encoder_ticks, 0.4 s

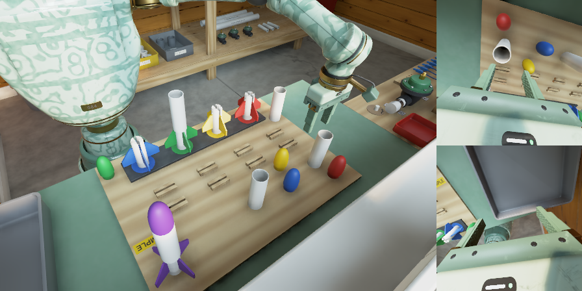R joints 115 51 -101 106 -114 108 -161, 478 -254 249, 0 0 -100, 0 -100 0, 110. L joints 109 57 -117 57 134 -94 34, 542 534 166, -1 -1 -100, 15 -99 1, 57. Torso joints 305. Base. Camera 910 68 620, -63 30 -71, 43 90 1
3354,2633,894,3254,747,3274,215,110,3289,2699,717,2691,3572,973,2429,57,305,0,0,2048

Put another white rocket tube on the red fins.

3354,2633,894,3253,747,3274,215,110,3227,2629,747,2508,3598,965,2327,57,305,0,0,2048
